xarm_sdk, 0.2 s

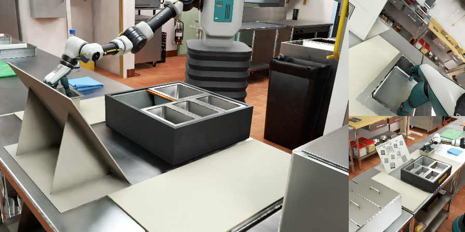R 465 -686 948, -2 3 -100, 64 -77 -4, 87, tips 7 -5 124, 24 108 123, 4 86 125, -11 106 122, -19 34 62. Base. Camera 1784 -261 1395, -94 3 -35, 1 100 4
arm.set_servo_cartesian([465.1, -685.5, 948.4, -177.7, -0.1, 39.9])
arm.set_gripper_position(774)
arm.move_thumb(6.9, -5.5, 124.1)
arm.move_index(24.2, 108.1, 123.2)
arm.move_middle(4.3, 85.7, 125.2)
arm.move_ring(-11.4, 106.0, 122.2)
arm.move_little(-18.6, 33.5, 62.2)
base.move(0.0, 0.0, 0.0)

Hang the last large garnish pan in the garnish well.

arm.set_servo_cartesian([466.0, -686.7, 983.7, -177.6, 0.0, 39.9])
arm.set_gripper_position(850)
arm.move_thumb(12.4, -32.8, 111.9)
arm.move_index(25.8, 115.8, 120.0)
arm.move_middle(4.3, 85.6, 125.2)
arm.move_ring(-13.8, 123.4, 114.5)
arm.move_little(-18.4, 33.3, 62.3)
base.move(0.1, 0.0, 0.0)
